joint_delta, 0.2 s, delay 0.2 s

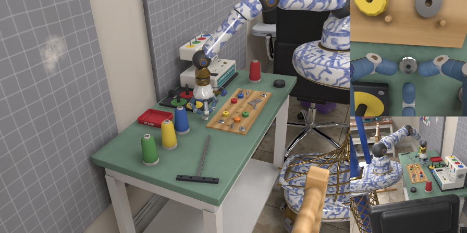R joints -42 73 -3 62 4 45 -26, 510 379 759, 0 0 -100, 43 90 0, 29, tips 0 -24 132, 19 11 131, -18 11 132. Torso joints 586. Base. Camera -53 1479 1470, 47 -73 -50, -86 -50 -10

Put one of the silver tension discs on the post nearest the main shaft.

R501506500496500498500503t500500501i502501501m498501501
